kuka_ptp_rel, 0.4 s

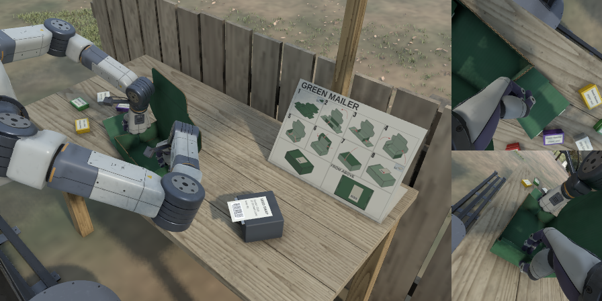R joints 58 38 -84 96 86 -48 -38, 475 -58 58, 0 -1 -100, 6 100 -1, 21, tips 15 30 123, 23 66 125, 6 67 124, -10 41 60, -22 40 54. L joints 74 30 -105 90 -112 88 144, 488 234 66, 12 84 -52, 20 49 85, 0, tips 35 -65 102, 20 -42 63, 6 -40 63, -10 -37 58, -22 -38 54. Torso joints 768. Base. Camera 28 -958 956, 46 61 -64, 80 -61 -1

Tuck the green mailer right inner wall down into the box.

R: PTP_REL {A1 -3.88, A2 2.55, A3 3.20, A4 -0.25, A5 6.51, A6 3.60, A7 -8.29}
R: GRIP(0.4)
R: SET_thumb({thumb_x 0.2, thumb_y 5.2, thumb_z -0.9})
R: SET_index({index_x -0.3, index_y -5.0, index_z -0.8})
R: SET_middle({middle_x 0.1, middle_y -5.3, middle_z -0.8})
